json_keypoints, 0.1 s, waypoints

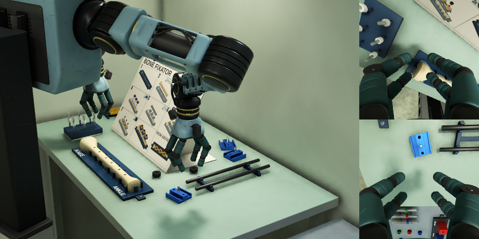R 273 -277 141, 0 0 -100, 95 -31 0, 43, tips 19 -29 131, 19 30 132, -19 29 131, -19 -29 131. L 403 234 120, 0 0 -100, 23 -97 0, 24, tips 18 20 131, 19 -20 131, -19 -20 131, -19 20 131. Base. Camera -747 -1120 795, 71 60 -37, 65 -76 0
{"right": {"points": [273.6, -277.5, 261.0, 243.7, -267.7, 141.1, 303.2, -287.1, 141.0], "thumb": [18.9, -29.2, 131.2], "index": [18.6, 29.6, 131.5], "middle": [-18.6, 28.8, 131.3], "ring": [-18.6, -29.1, 131.2]}, "left": {"points": [402.2, 233.8, 240.2, 407.6, 212.5, 120.3, 397.6, 255.1, 120.2], "thumb": [18.5, 20.4, 131.1], "index": [18.6, -19.5, 130.7], "middle": [-18.6, -20.2, 131.2], "ring": [-18.6, 20.3, 131.2]}, "base": [0.0, 0.0, 0.000]}

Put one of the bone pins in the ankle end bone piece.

{"right": {"points": [273.6, -278.1, 260.7, 243.3, -268.5, 140.8, 303.6, -288.2, 140.7], "index": [18.6, 29.5, 131.6], "middle": [-18.6, 29.1, 131.3], "ring": [-18.6, -29.0, 131.3]}, "left": {"points": [425.3, 277.6, 239.2, 436.9, 259.2, 119.2, 414.1, 296.2, 119.2], "thumb": [18.5, 20.9, 131.0], "index": [18.6, -20.1, 130.7], "middle": [-18.6, -20.2, 130.7], "ring": [-18.6, 20.4, 130.7]}, "base": [-0.7, -0.3, 0.000]}
